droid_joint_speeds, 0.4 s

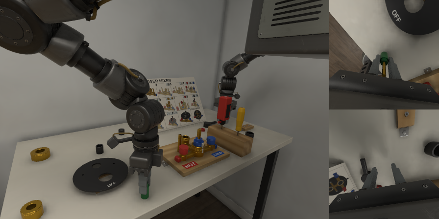R joints 79 17 -126 67 -50 4 41, 567 -227 57, 0 0 -100, -97 -26 0, 40. L joints 58 56 -119 122 -46 -43 17, 248 342 38, 0 0 -100, 81 -59 0, 23. Torso joints 916. Base. Camera -144 478 386, 87 -41 -29, -42 -91 4

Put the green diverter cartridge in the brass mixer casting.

[0.00, 0.00, 0.00, 0.00, 0.00, 0.00, 0.00, 0.63, 0.05, 0.01, 0.00, 0.07, -0.08, 0.00, 0.08, 0.82, 0.000, 0.000, 0.000, 0.000]
